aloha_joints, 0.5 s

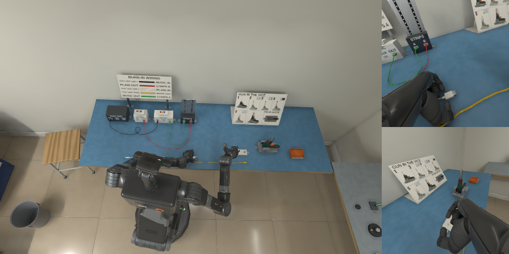R joints -3 39 12 118 17 -70 86, 463 -439 171, 58 28 -76, 43 -90 -1, 14, tips 18 27 107, 17 67 108, 7 44 74, -10 41 66, -21 39 59. L joints 38 -4 -83 79 -4 -71 107, 396 -187 -1, 8 -40 -91, -98 -20 0, 15, tips 17 -26 107, 17 -68 107, 6 -44 74, -10 -40 66, -22 -39 59. Torso joints 368. Base. Camera -285 -205 1710, 49 5 -87, 19 -98 5
[0.661, -0.068, -1.447, 1.386, -0.062, -1.243, 1.871, 0.15, 0.017, -0.026, 0.107, 0.017, -0.068, 0.107, 0.006, -0.044, 0.074, -0.010, -0.040, 0.066, -0.022, -0.039, 0.059, -0.055, 0.681, 0.214, 2.052, 0.288, -1.224, 1.507, 0.14, 0.018, 0.027, 0.107, 0.017, 0.067, 0.108, 0.007, 0.044, 0.074, -0.010, 0.041, 0.066, -0.021, 0.039, 0.059, 0.368, 0.000, 0.000, 0.000]

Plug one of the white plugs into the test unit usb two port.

[0.710, -0.052, -1.508, 1.388, -0.016, -1.225, 1.914, 0.15, 0.017, -0.026, 0.106, 0.017, -0.068, 0.107, 0.006, -0.044, 0.074, -0.010, -0.040, 0.066, -0.022, -0.039, 0.059, -0.055, 0.682, 0.214, 2.051, 0.289, -1.225, 1.507, 0.14, 0.018, 0.027, 0.107, 0.017, 0.067, 0.108, 0.007, 0.044, 0.074, -0.010, 0.040, 0.066, -0.021, 0.039, 0.059, 0.367, 0.000, 0.000, 0.000]
